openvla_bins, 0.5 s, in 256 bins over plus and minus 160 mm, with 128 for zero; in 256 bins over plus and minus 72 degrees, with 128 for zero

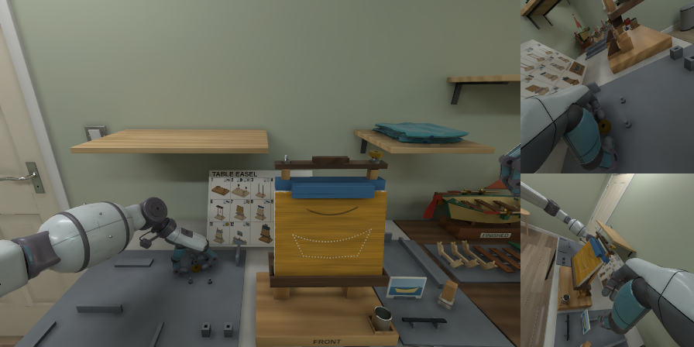R 511 33 442, -17 88 44, -81 -38 45, 34, tips 21 31 153, 33 85 154, 9 86 154. L -216 326 803, 1 94 34, -96 9 -25, 24, tips 24 -27 133, 25 -89 135, 9 -54 93. Base. Head 0 20. Camera 1389, 0 -94 -34

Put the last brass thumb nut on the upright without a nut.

128 128 128 128 128 128 73 128 128 128 128 128 128 128 128 128 128 130 128 128 128 128 51 128 128 128 128 128 128 128 128 128 128 128 128 128 128
